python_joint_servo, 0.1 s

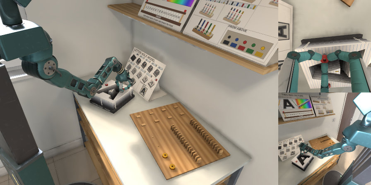R joints -10 38 74 -26 -81 -140, 625 46 939, 0 2 -100, -83 55 1, 17, tips 0 -17 135, 14 8 135, -14 8 135. Torso joints 724. Base. Camera -273 -758 1713, 67 49 -55, 60 -80 1
arm.servo_j([-0.166, 0.655, 1.283, -0.446, -1.406, -2.435])
arm.gripper.move(0.017)
arm.move_thumb(0.000, -0.017, 0.135)
arm.move_index(0.014, 0.008, 0.135)
arm.move_middle(-0.014, 0.008, 0.135)
torso.move(0.724)
base.move(0.000, 0.000, 0.000)

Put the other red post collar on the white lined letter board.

arm.servo_j([-0.166, 0.650, 1.269, -0.448, -1.388, -2.426])
arm.gripper.move(0.002)
arm.move_thumb(0.000, -0.012, 0.132)
arm.move_index(0.007, 0.004, 0.131)
arm.move_middle(-0.007, 0.004, 0.130)
